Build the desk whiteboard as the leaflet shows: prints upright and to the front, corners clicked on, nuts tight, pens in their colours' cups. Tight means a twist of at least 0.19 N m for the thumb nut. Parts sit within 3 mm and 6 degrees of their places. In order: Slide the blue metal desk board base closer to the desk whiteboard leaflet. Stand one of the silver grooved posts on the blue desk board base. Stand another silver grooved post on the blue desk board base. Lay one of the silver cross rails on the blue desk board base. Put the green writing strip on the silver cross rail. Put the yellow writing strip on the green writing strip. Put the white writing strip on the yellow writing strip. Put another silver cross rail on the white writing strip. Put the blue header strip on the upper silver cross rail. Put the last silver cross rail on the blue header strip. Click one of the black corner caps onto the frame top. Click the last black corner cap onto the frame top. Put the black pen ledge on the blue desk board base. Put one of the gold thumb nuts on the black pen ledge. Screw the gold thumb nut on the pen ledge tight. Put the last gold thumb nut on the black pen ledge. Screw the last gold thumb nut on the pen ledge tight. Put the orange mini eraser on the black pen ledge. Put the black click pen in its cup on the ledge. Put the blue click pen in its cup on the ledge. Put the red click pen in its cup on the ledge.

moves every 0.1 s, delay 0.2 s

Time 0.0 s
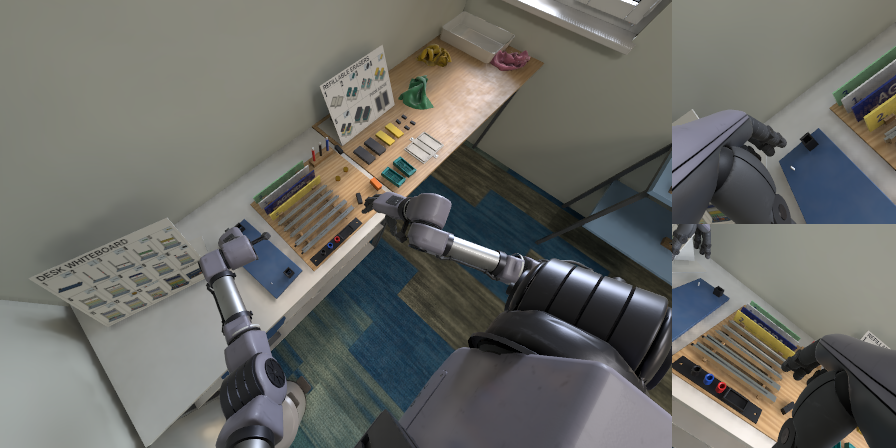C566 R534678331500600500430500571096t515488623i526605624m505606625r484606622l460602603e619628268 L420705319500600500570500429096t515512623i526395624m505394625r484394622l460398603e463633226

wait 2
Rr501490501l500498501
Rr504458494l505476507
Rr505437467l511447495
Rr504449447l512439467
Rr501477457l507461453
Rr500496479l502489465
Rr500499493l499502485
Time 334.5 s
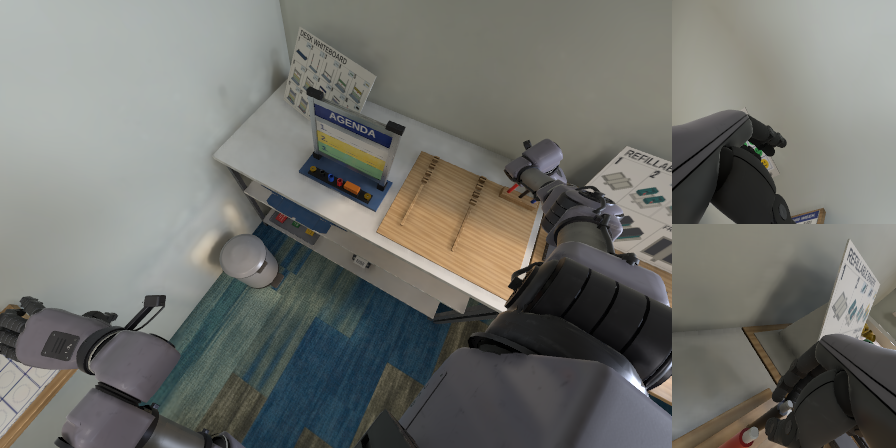C566 R676690371506600500600494500015t515531624i522560626m505562625r489540566l473538559e617609301 L381617257434571526572569492096t515512623i526395624m505394625r484394622l460398603e462650184

Rt500501500i500498499m500499500
Rt501511496i499492497m500496498r500500499l500500499
Rt501516494i499489496m500495497r500500497l500500497
R500497500t501511496i499493497m500497498
R501485500t502511497i499491497m500496499r500500497
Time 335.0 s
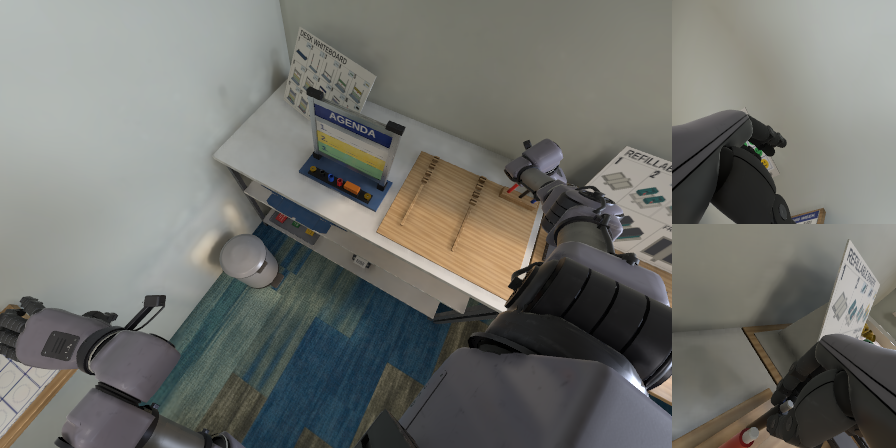C566 R676690371506600500600494500006t515535624i521557626m505556624r489540565l473538559e617609301 L381617257434571526572569492096t515512623i526395624m505394625r484394622l460398603e462650184

R499475500499500500500t503513496i499489497m500495498r500500497l500500498
R490475497494498500500t503516494i499488496m500494497l500500498
R478483493488497501500t503518494m500494497r500500497l500500498
R464491489481495501500t503519493i499487495m500493497r500501497l500501498
R456496488478493502500l500501498
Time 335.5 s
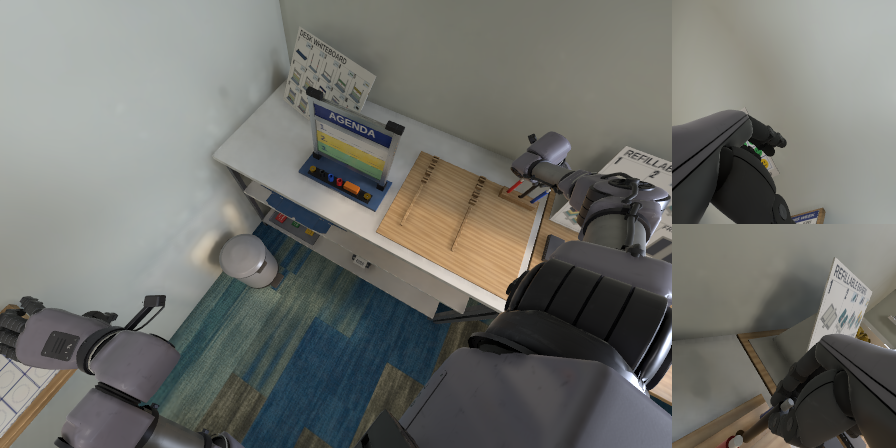C566 R675682370507600497600493501005t514536624i521556626m505555624r489540561l473538555e625596301 L381618257434571526572569492096t515512623i526395624m505394625r484394622l460398603e462650184

R456498489480492502500t503516495i499488496m500494498r500501498l500501498
R458498491483492503500t503515495i499489496m500496498r500501498l500501498
R454498491484491504500t503513496i499490496
R445499491483488506500t503511497i499491497m500497499r500501499l500501499
R440500491484486508500t503509497i499492497m500498499r500501499l500501499
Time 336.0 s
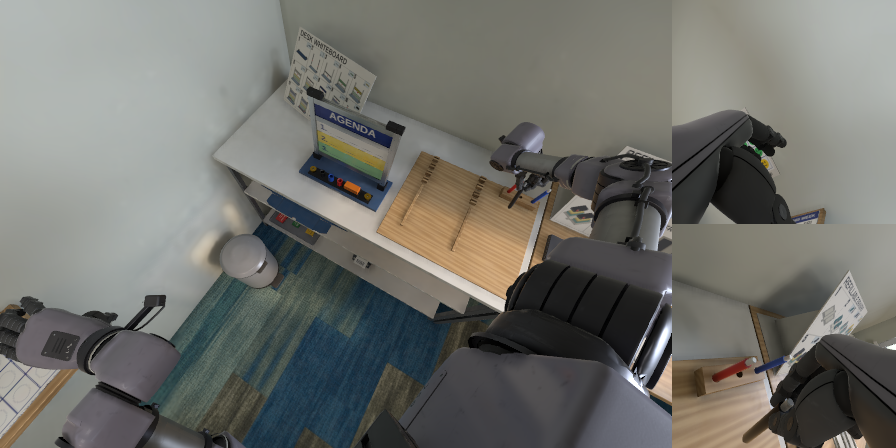C566 R652679363507593464599498516005t514536624i521556626m505555624r488542557l472539552e624590305 L381617257434571526572569492096t515512623i526395624m505394625r484394622l460398603e462650184

R438500490486485509500i499493497m500499499
R435500490488483510500t502508498i499493498
R434501490490483511500t502507498
R436502490492483512500t502510497i499492497m500498499
R435502490494482514500i499491497
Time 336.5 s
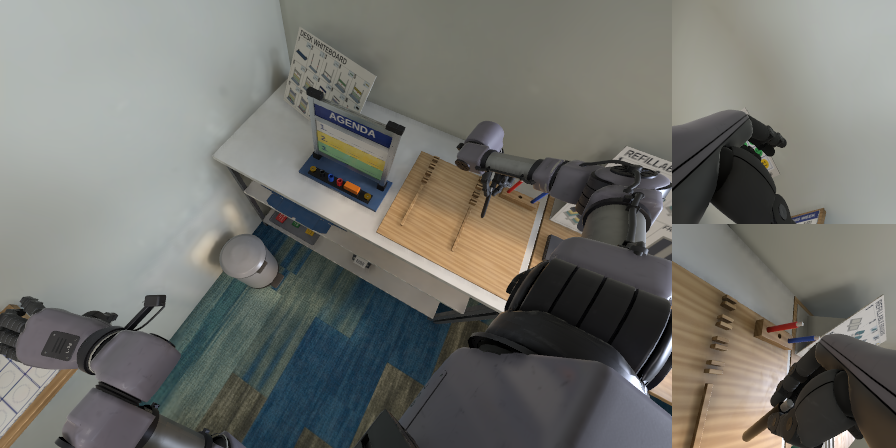C566 R623679357508583445591516538005t515535624i521556626m505555624r488543556l472540551e623596304 L381617257434571526572569492096t515512623i526395624m505394625r484394622l460398603e462650184

R436502490496481515500i499492497
R436501491497481515500
R435501491499482516500
R435501492500482517500
R437499495502482518500
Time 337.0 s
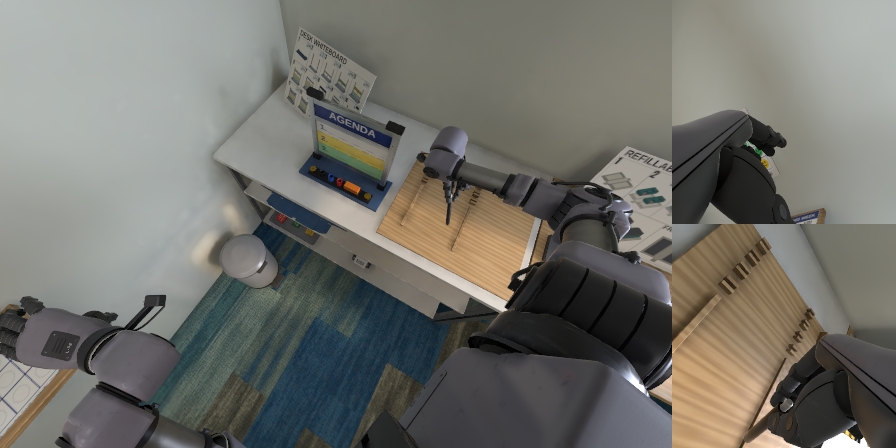C566 R586679351509580440563542565005t515535624i521556626m505555624r488543556l472540551e616613300 L381617257434571526572569492096t515512623i526395624m505394625r484394622l460398603e462650184

R437498497503483518500t503509497m500499500
R440497500505484517500
R445497502506485515500
R453496505506487513500
R458496507506488512500
